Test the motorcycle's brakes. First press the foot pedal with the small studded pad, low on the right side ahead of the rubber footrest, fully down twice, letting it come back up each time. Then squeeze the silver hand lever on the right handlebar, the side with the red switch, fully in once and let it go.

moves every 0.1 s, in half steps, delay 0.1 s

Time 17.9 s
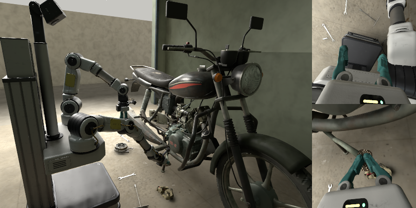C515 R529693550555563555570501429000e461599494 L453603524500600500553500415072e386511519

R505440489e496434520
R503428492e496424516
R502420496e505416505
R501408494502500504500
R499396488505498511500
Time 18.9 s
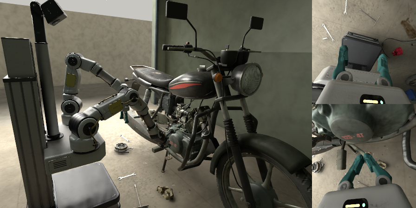C515 R528649539544568558570514430000e469547480 L453603524500600500553500415072e386511519

R490402450508496521500e522426382
R490406452506496521500e519442375
R491410455506496517500e503450394
R495410455508496515500e473448438
R492408453508496517500e446444477
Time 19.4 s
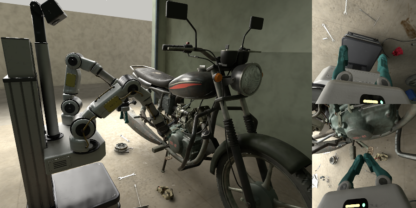C515 R526627528533571563568528433000e471533458 L453603524500600500553500415072e386510519

R488406448506496521500e439446489
R491404444506496521500
R495406443506496521500
R497406445506496521500
R499406443506496521500
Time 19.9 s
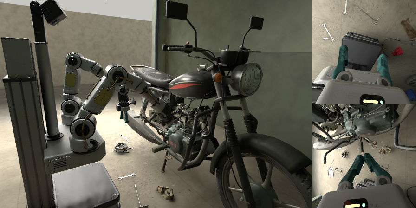C515 R525601514518571568564544437000e455519451 L453603524500600500553500415072e386510519

R499404443508496521500
R501406442508496519500
R503406442506496519500
R503406440506496519500
R501406440508496521500
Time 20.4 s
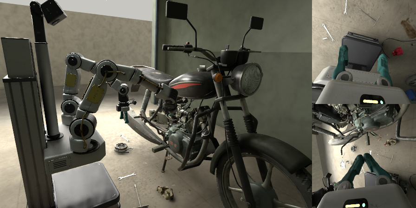C515 R525577499505569572557558441000e449515446 L453603524500600500553500415072e386510519

R503406440508496521500
R503406440508496519500
R503410444506496515500
R502418448
R502430454502498504500
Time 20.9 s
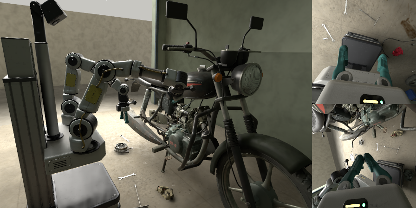C515 R526554484493565576549569446000e451516443 L453603524500600500553500415072e386510519

R500442464
R501460476
R499480488
hold
hold
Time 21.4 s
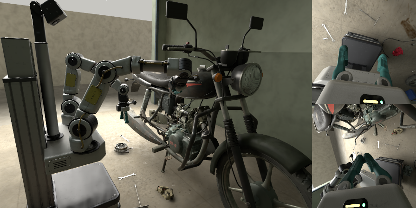C515 R527544477492564576548569446000e452517442 L453603523500600500553500415072e386510519

hold
hold
hold
R496496502
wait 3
R498496500 L498496500
R498490500e501490494 L498490500e500490500
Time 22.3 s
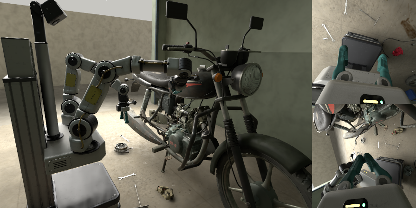C515 R527543477492564576548569447000e452517442 L453603523500600500553500415072e386510519

R498478500e501478494 L498478500e502480500
R498466500e500466498 L500468500e502466500
R498456502e500460500 L498458502e500460500
R498448502e500456500 L498448502e496456500
R498442500e502456500 L498442500e494456499
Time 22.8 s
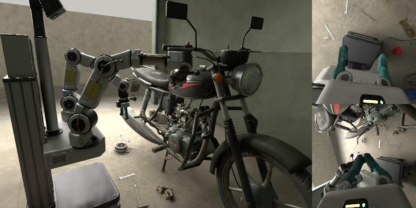C515 R527536477492564576548569447000e452510441 L453595524500600500553500415072e386504519

R498446502e500456500 L500448500e498456500
R498454502e500456500 L498456500e502456500
R498456500e500456500 L498458500e502456500
R498454500e500456500 L498454500e500456500
R498452500e500456500 L498452502e500456500
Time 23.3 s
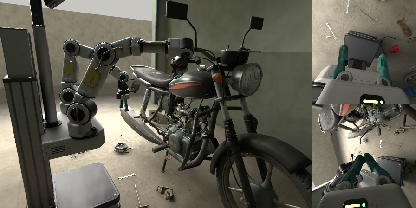C515 R527522477492564576548569447000e452497441 L453581523500600500553500415072e385491518

R498456502e500456500 L498456502e502456500
R496456502e500456500 L498458500e502456500
R498454500e500456500 L498456500e500456500
R498454500e500458500 L498454500e500456500
R498454500e500456500 L498454500e500456500
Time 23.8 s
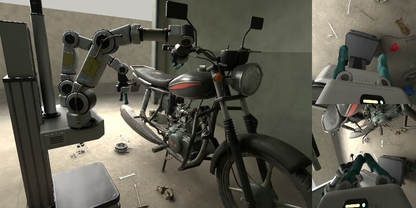C515 R527512477492564576548569447000e452488441 L453571524500600500553500415072e385482518

R498456500e500456500 L498458500e502456500
R498452500e500456500 L498454500e500456500
R498454502e500456500 L498456500e500456500
R496454502e500456500 L498456500e500456500
R496456502e500456500 L498458502e502456500
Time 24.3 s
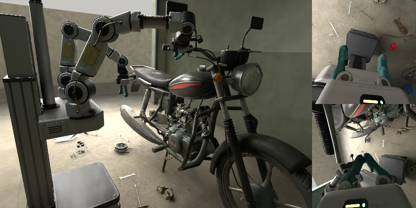C515 R527501477492564576548569447000e452476441 L453560523500600500553500415072e385470518

R498462500e500456500 L498460502e504456500
R498472500e500460500 L498472500e508462501
R498484500e500476500 L498484500e506476501
hold
hold
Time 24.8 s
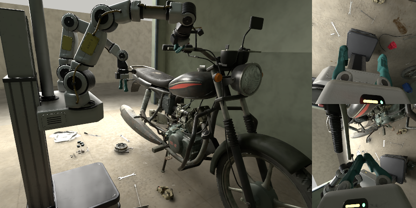C515 R527494477492564576548569447000e452466441 L453553523500600500553500415072e386460518

hold
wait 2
R493496521
R489498539
R486498547
R483498542
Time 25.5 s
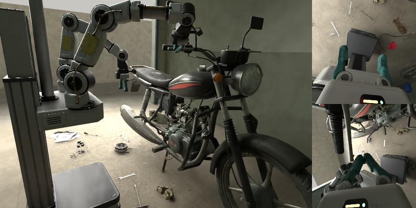C515 R526494482492564576548569447000e451466442 L453553523500600500553500415072e386460518

R481496538
R482496534
R486496535
R485496541
R487496543
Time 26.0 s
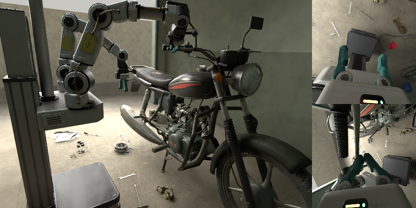C515 R523494491492564576548569446000e448465444 L453553523500600500553500415072e386460518

R489496539
R492496535
R494496534
R496496530
R497496528
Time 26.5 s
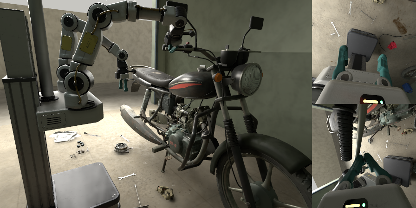C515 R521494495492565576548569446000e447464445 L453553523500600500553500415072e386460518

R497498526
R497498524
R499498524
R499498526
R499498526
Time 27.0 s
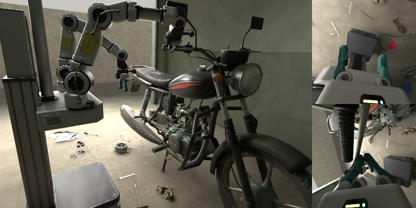C515 R521494497492565576548569446000e447464446 L453553523500600500553500415072e386460518

R499498526
R499498526
R499498526
hold
hold
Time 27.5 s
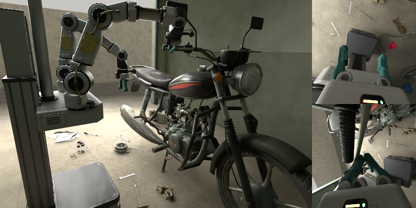C515 R521494498492565576548569446000e447464446 L453553523500600500553500415072e386460518

R499498528
R500498530
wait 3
R500498516
R502498502
R504498484
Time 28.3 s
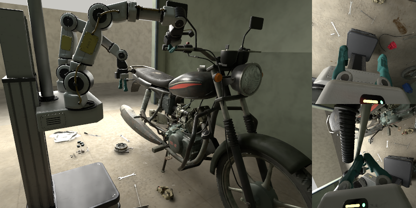C515 R521494498492565576548569446000e447464446 L453553523500600500553500415072e386460518

R505496476
R507496475
R507496477
R507498477
R507498477 L498498502
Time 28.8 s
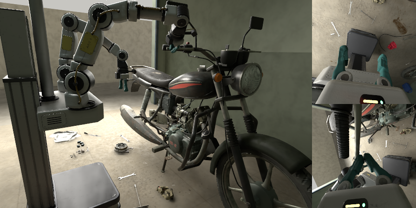C515 R523494489492564576548569446000e449465444 L453553523500600500553500415072e386460519

R509498475
R510500469
R506504452
R497510437
R481518427
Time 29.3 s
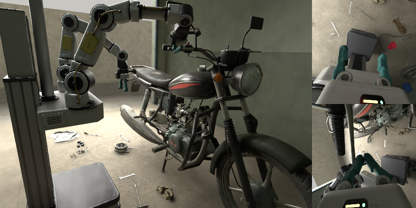C515 R526495480492564576548569447000e450466442 L453553524500600500553500415072e386460519

R467522424500500500540
R464522431498500500540
R469518442498498502540
R475514457498498502540
R481508470500498500540
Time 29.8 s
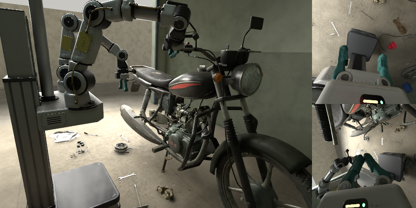C515 R519500463492564576548570447002e445464439 L453553524500600500553500415072e386460518

R488504484500500500540
R495500493500500500538
hold
hold
hold
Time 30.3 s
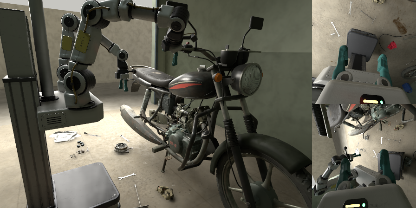C515 R517501460492564576548570447072e445463438 L453553524500600500553500415072e386460518

hold
hold
hold
hold
hold
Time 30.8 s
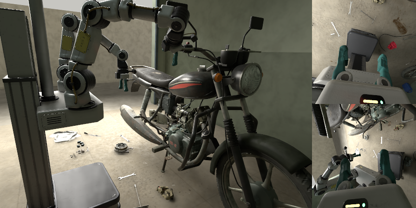C515 R517501460492564576548570447072e445463438 L453553524500600500553500415072e386460518

hold
hold
hold
hold
hold
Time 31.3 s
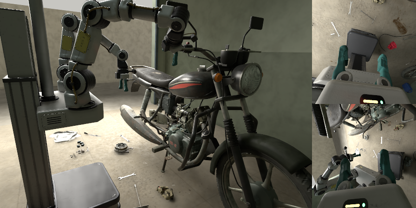C515 R517501460492564576548570447072e445463438 L453553524500600500553500415072e386460518

done
